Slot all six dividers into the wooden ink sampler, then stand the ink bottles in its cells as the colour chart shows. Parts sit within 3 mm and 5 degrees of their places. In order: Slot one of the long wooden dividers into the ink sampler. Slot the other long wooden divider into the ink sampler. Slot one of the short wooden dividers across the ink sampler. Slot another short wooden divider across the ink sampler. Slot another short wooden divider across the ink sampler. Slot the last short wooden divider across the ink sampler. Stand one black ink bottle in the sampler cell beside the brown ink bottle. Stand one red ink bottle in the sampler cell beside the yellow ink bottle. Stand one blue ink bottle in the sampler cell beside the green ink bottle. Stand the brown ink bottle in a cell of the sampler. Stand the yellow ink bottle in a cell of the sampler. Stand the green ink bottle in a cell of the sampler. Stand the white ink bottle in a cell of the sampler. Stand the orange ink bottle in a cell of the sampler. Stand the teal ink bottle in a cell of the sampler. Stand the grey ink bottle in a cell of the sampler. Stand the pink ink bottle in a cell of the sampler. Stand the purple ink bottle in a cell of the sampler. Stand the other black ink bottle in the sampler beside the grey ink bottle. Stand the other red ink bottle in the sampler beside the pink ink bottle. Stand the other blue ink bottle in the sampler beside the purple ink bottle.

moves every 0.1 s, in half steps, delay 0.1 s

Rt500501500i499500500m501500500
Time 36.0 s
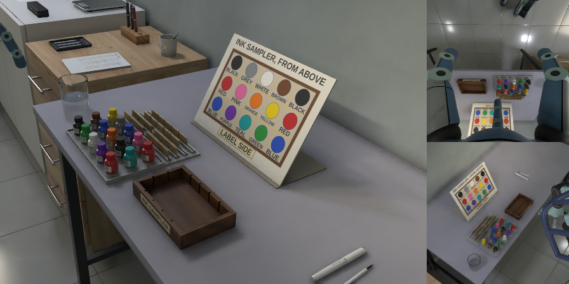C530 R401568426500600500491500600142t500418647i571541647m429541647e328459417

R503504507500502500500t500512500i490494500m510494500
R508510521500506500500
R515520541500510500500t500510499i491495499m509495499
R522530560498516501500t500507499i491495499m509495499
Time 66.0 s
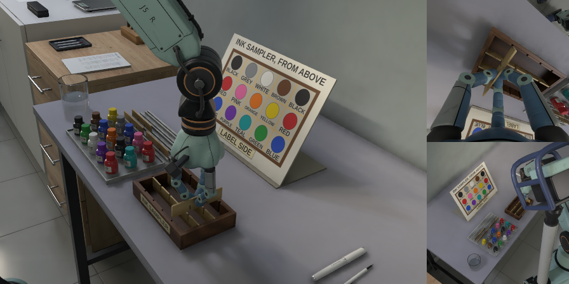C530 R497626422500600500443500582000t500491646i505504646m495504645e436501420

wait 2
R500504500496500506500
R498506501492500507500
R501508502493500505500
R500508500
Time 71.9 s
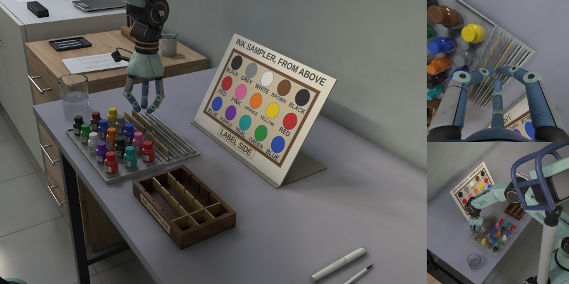C530 R458627518493600495582509557017t500483647i514508647m486508647e420507473

R499530498
R500532500
R500526500
R500518500
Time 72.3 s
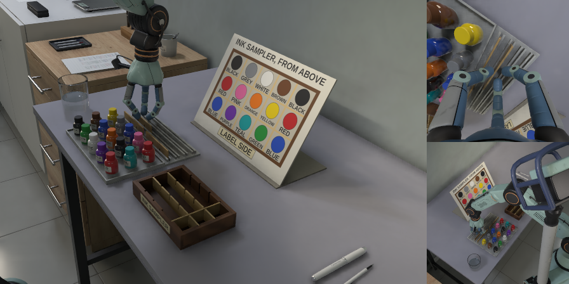C530 R458633518493600495582509557017t500483647i514508647m486508647e421510474

hold
hold
R500500500
hold
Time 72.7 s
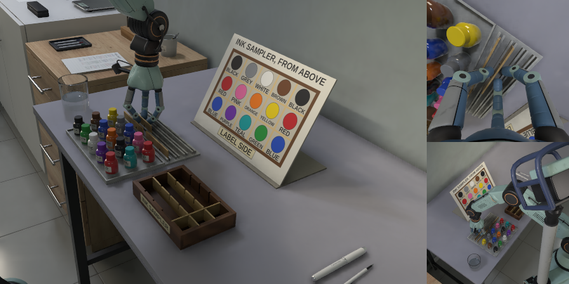C530 R458635518493600495582509557017t500483647i514508647m486508647e422512475

Rt500505500i496498500m504498500
hold
R497502499t500505500i496498500m505497500
Rt500505500i495497500m505497500
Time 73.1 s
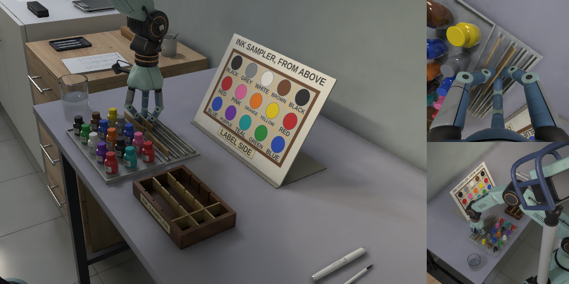C530 R458635518493600495582509557010t500487647i511507647m488507647e422512475

R497500499t500499500m505497500
Ri495497500m503498500
Ri495497499m500500499
Rt500511495i490494493m510494493
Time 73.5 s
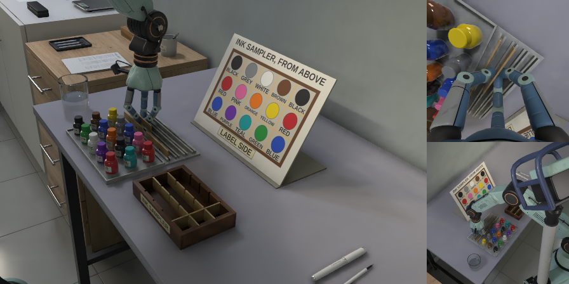C530 R457635518493600495582509557005t500486647i507504647m492504647e422512475

R500498500t500520490i481489484m521488484
R500490500t500525485i474485476m528484477
R500476500t500523486i475485478
R499458498
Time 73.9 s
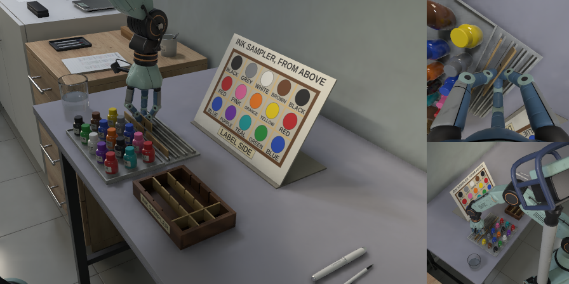C530 R457634518493600495582509557000t500491646i505504645m495504645e421511474

R502442495
R509438478500492500500
R517444455501482502500
R527464428501472502500
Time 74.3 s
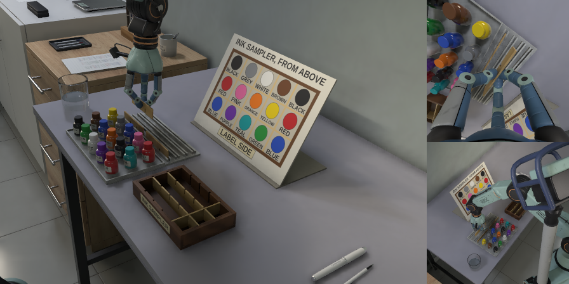C530 R459622514493600495579508560000t500491646i505504645m495504645e419503471

R535486410501462502500
R537496403501456502500
R537498403503450501500
R536500401503446501500
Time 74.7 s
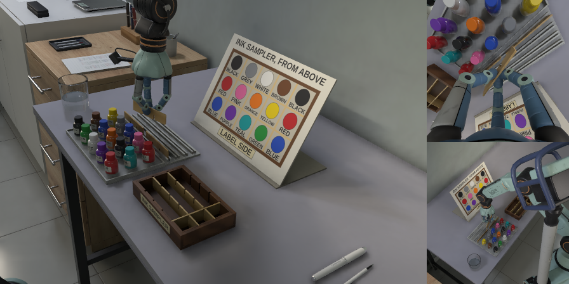C530 R466618495494600495558508581000t500491646i505504645m495504645e421496460

R536500401502444499500
R536500401502444499500
R538500401502442499500
R537500403502442499500
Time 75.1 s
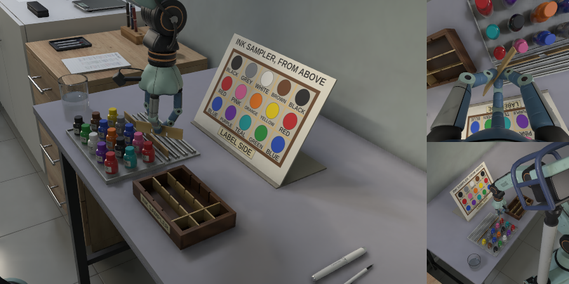C530 R474618473496600495519505598000t500491646i505504645m495504645e424493449

R537500403504444499500
R536500401504444499500
R537500403504448499500
R537500403502452499500
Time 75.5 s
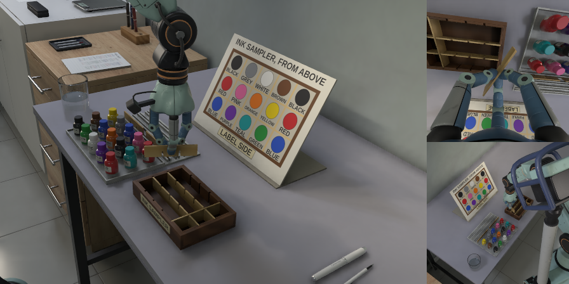C530 R482619452498600498477502597000t500491646i505504645m495504645e427492437

R535504404502454499500
R531518416503460497500
R523532436501470497500
R514534463499484498500
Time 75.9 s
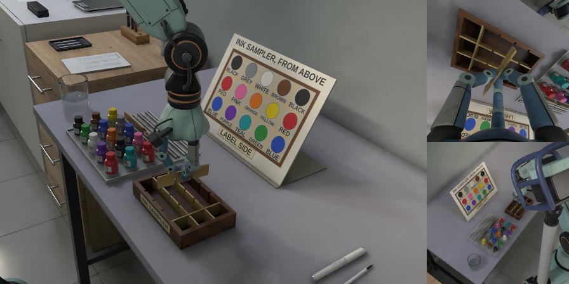C530 R490621432500600500448500585000t500491646i505504645m495504645e431494427

R506530487499494498500
R500518496500498500500
R500506500
hold
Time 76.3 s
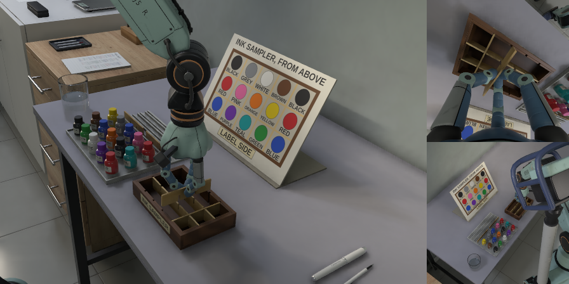C530 R491626429500600500443500582000t500491646i505504645m495504645e434498424

hold
hold
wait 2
R500502500496500501500
R500506500491500503500
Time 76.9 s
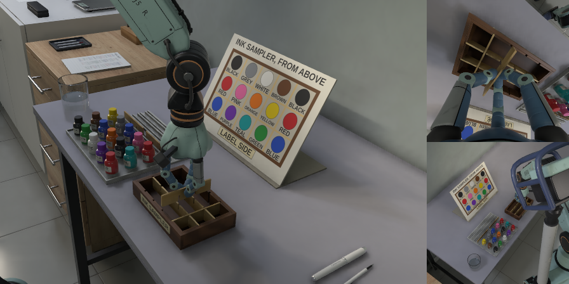C530 R491627429500600500443500582000t500491646i505504645m495504645e434499424

R501508502
R501508502
R503506501
R503506501
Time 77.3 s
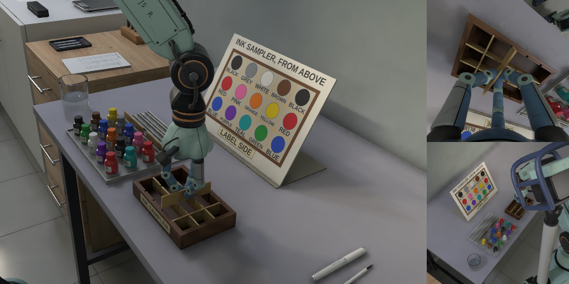C530 R491628429498600496443502582000t500491646i505504645m495504645e435500426

R501506502
R500506500
R499506498501500497500
R499506498502500495500
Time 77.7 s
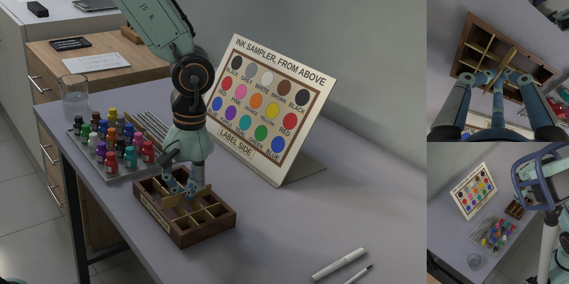C530 R491629429498600496443502582000t500491646i505504645m495504645e436501426

R497506499502500495500
R497504499503500497500
R500502500
hold
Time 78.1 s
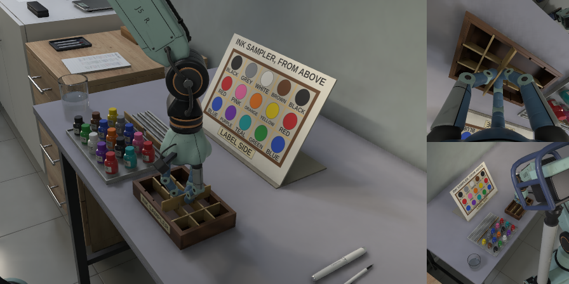C530 R491631429502600498443503582000t500491646i505504645m495504645e436501425

hold
hold
R500506500
R500512500
R500512500
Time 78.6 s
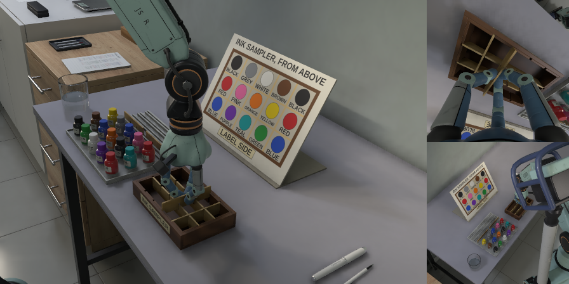C530 R491632429502600498443502582000t500491646i505504645m495504645e436501425

R500510500
hold
hold
hold
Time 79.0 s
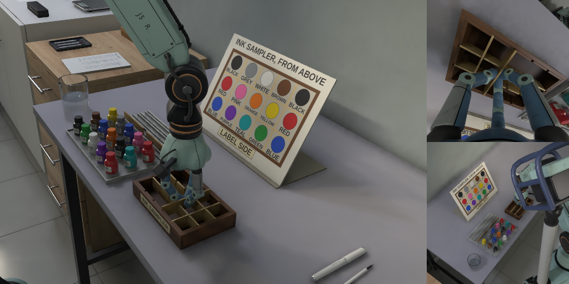C530 R491633429501600498443502582000t500491646i505504645m495504645e437502425

R500498500t500517490i481488485m520488485
R500496500t500506497i493496496m507496496
R500492500t500499500i501500500m499500500
R500484500t500497500i502501500m497501500
R500474500t500495500i504502500m496502500
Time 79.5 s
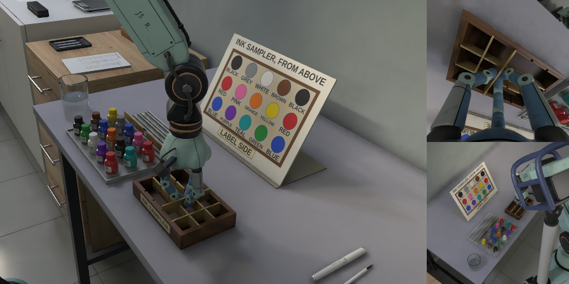C530 R491632429502600498443502582001t500489646i506505646m494505646e436502425

R498466501t500494500i506503500m494503500
R495456510500504500500t500495500i506503501m494503501
R493452526500510500500t500498500i505502501
R485464552498528501500
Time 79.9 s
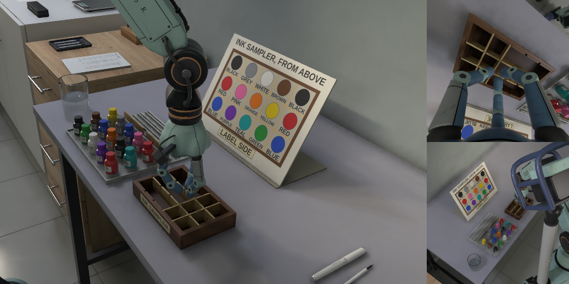C530 R491625430502600498444503583014t500483646i511507646m488507646e433497425

R476480573499544503500
R474492580499554503500i501500500
R475498577499560503500m499500500
R478500574498560501500
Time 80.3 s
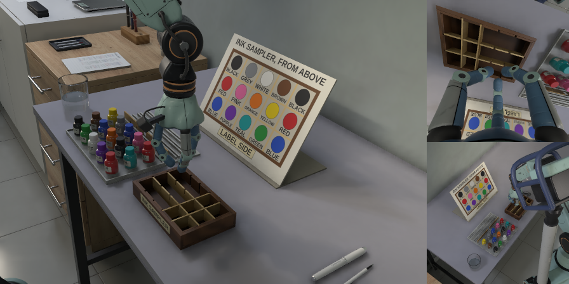C530 R486619444500600497471503596017t500483646i514508647m486508647e429493433

R480500572498560501500
R478500568499560503500
R478502568499562503500
R478502568498560501500
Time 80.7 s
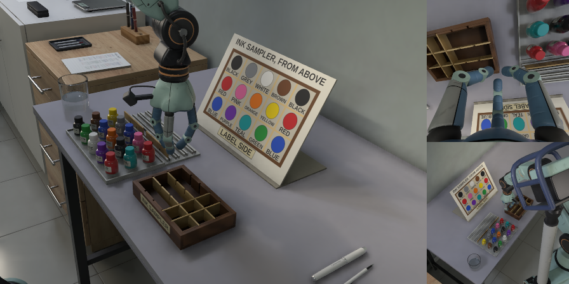C530 R481619460497600495516505599018t500483646i514508647m485508647e428493441

R478500568498560501500
R476500573498560501500
R475504577498560501500
R478518572497552499500
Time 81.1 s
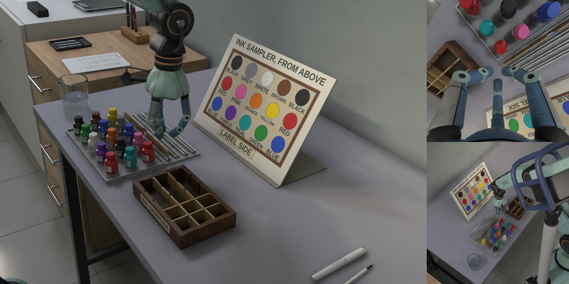C530 R476619475495600495559507581018t500483646i514508647m485508647e426495449

R480532561498544501500
R488534536500528500500
R497530514500512500500
R499518503
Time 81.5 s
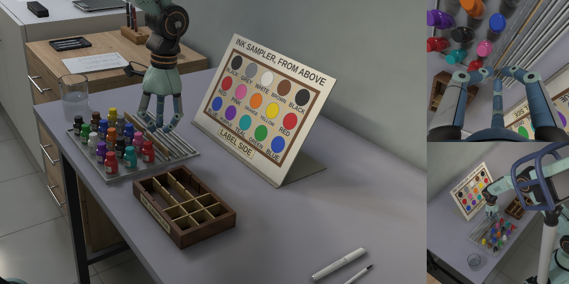C530 R472625488493600495581509558018t500483646i514508647m485508647e427500456

hold
hold
hold
hold
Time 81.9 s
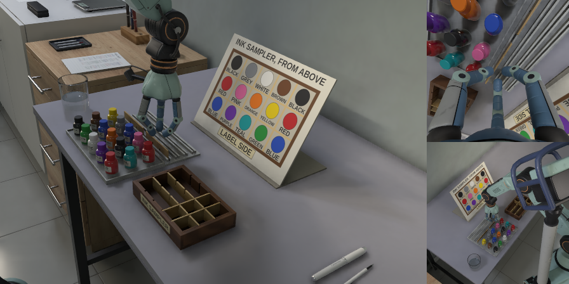C530 R472627488493600495582509557018t500483646i514508647m485508647e427502457

R498510501
R497520499
R497530499
R497534499
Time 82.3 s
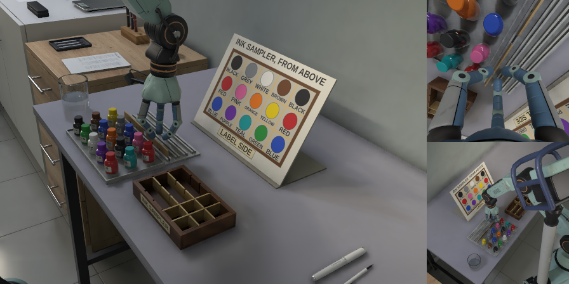C530 R471630488493600495582509557018t500483646i514508647m485508647e428503457

R501526502
R503518501
hold
hold
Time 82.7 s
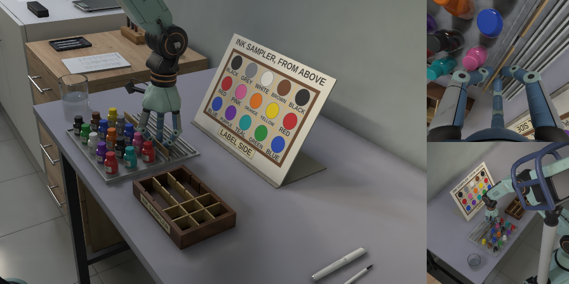C530 R471635488493600495582509557018t500483646i514508647m485508647e430507459

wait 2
Rt500504500i496498500m504498500
R497500499
Rt500504500i496497500m504498500
R497500499t500504500i495497500m505497500
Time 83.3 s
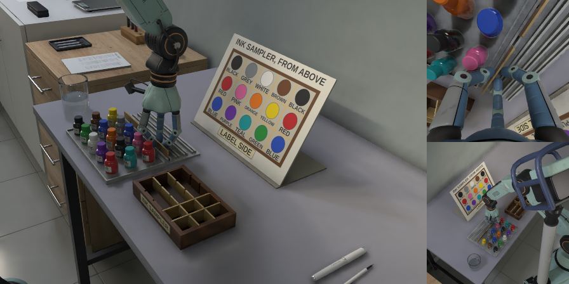C530 R471635488493600495582509557013t500485646i512507647m488507647e430507459

Rt500504500i495497500
Rt500504500i495497500m505497500
Rt500499500i495497500m505497500
Rt500504497i494496496m506496496
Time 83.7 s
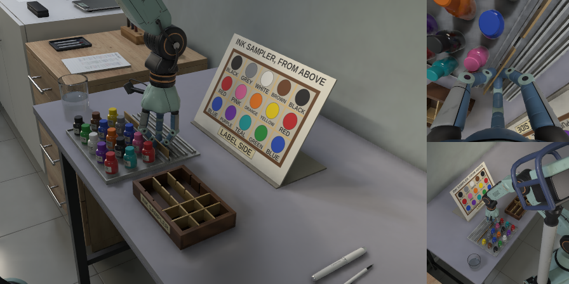C530 R471635488493600495582509557004t500489647i508505648m492505647e430507459

R500490500t500514493i484490488m516490488
R500476500t500522487i475485478m525486479
R501454497t500523486i473484476m526485477
R502440493500498500500
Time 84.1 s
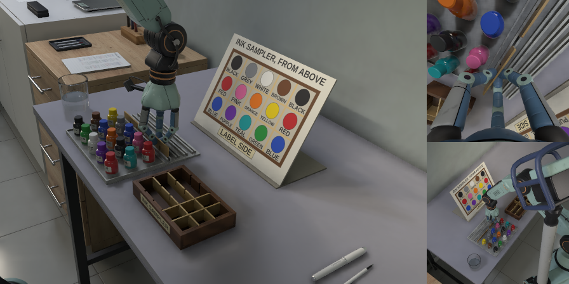C530 R471633488493600495582509557000t500490646i505503646m494503646e429505458

R508436476500482500500
R513446455501466502500
R519466437503452503500
R522488428503442503500
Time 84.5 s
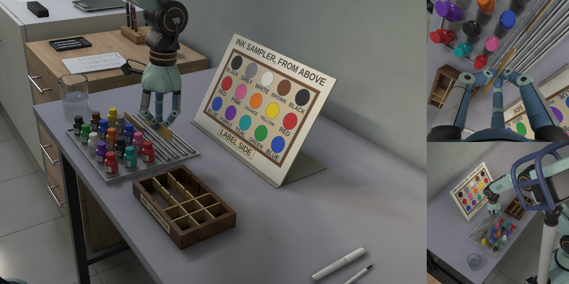C530 R473620483494600495574508567000t500490646i505503646m495503646e425496453

R520500428503438501500
R521500435502438499500
R518500438502440499500
R517500436504438500500
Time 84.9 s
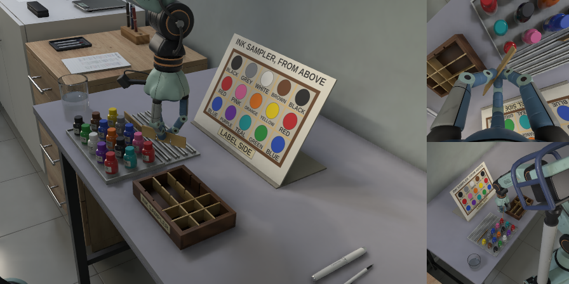C530 R477618467495600495536506593000t500490646i505503646m495503646e426493445

R519500435504436500500
R521500435504436499500
R521500435504438499500
R519502431504438499500
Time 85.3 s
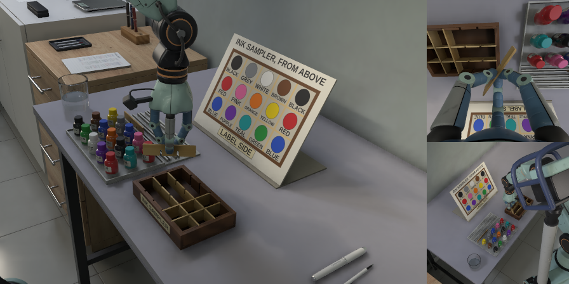C530 R481618453497600497490503599000t500490646i505503646m495503646e427492437

R518516434503444497500
R518532438503450497500
R511538462502466499500
R505532485502484499500
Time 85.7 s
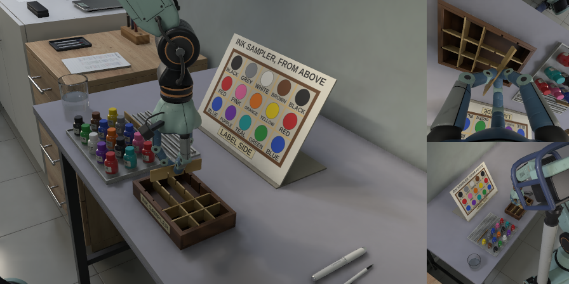C530 R486622439500600499449500586000t500490646i505503646m495503646e430494429

R500518496
hold
hold
hold
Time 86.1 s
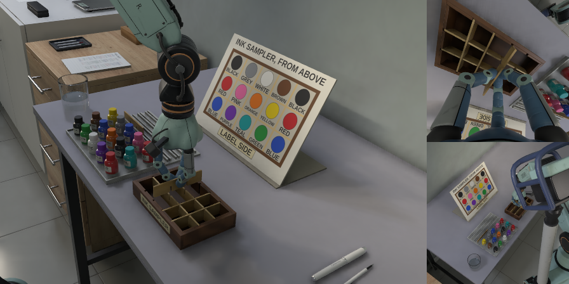C530 R486626437500600500443500582000t500490646i505503646m495503646e433496428

hold
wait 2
R498504501494500502500
R498506501489500506500
R501508502491500505500
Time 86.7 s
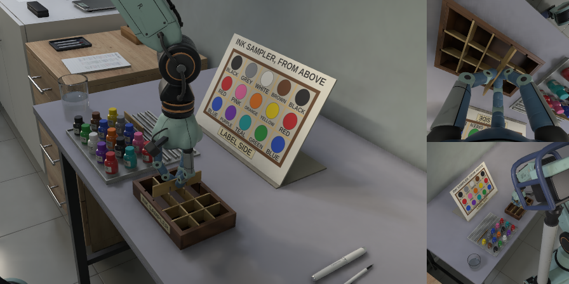C530 R486627437499600498443501582000t500490646i505503646m495503646e433497429

R501508502
R501506502
R503504501
R503506501
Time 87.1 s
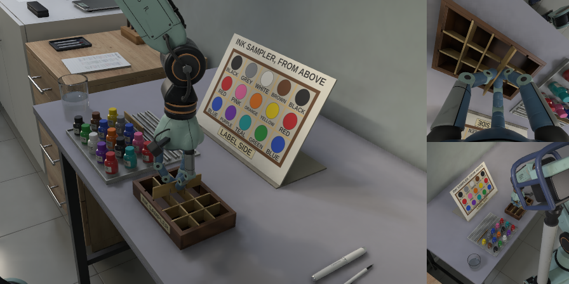C530 R486628437497600495443502582000t500490646i505503646m495503646e434499430

R500506500
R500506500501500497500
R499506498502500495500
R497506499502500495500
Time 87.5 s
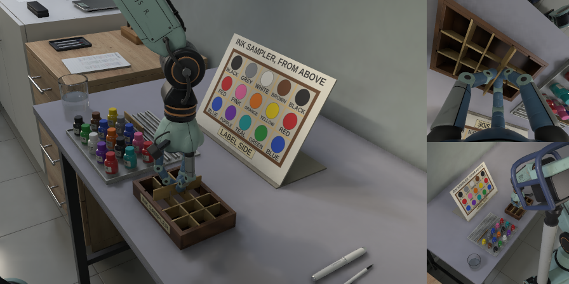C530 R486630437498600495443503582000t500490646i505503646m495503645e434499430

R497504499502500495500
hold
R500500500502500499500
hold
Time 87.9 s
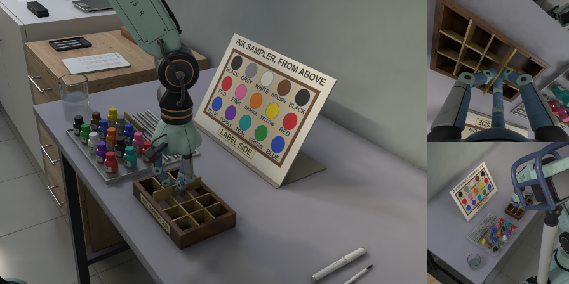C530 R486630437501600497443503582000t500490646i505503646m495503645e434499430

hold
R500508500
R500514500
R500514500
